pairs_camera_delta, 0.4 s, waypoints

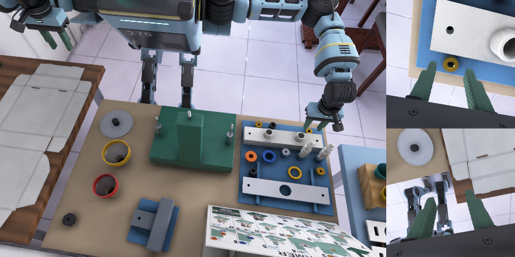R -423 -267 797, 1 50 87, -99 -12 8, 43. L 458 -7 953, 1 51 86, -99 -12 8, 41. Base. Camera 871, -1 -51 -86

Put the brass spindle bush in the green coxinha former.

R: position x=+0 y=+0 z=+0 | L: position x=+0 y=+14 z=+26 rotation rx=-0.1 ry=+0.0 rz=-0.1
